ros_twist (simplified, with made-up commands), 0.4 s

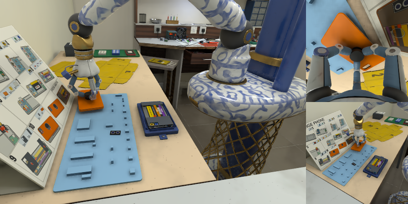R 590 -118 28, 0 0 -100, 26 -97 0, 29, tips 0 -23 132, 20 11 132, -20 11 132. Base. Camera 616 563 360, -35 -81 -47, -93 37 5

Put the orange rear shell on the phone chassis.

twist: {linear: {x: -0.004, y: 0.003, z: 0.036}, angular: {x: -0.02, y: 0.01, z: 0.04}}
gripper: {position: 0.014}
thumb: {thumb_x: 0.000, thumb_y: 0.000, thumb_z: 0.000}
index: {index_x: 0.000, index_y: 0.000, index_z: 0.000}
middle: {middle_x: 0.000, middle_y: 0.000, middle_z: 0.000}
cmd_vel: {linear: {x: 0.000, y: 0.000}, angular: {z: 0.000}}
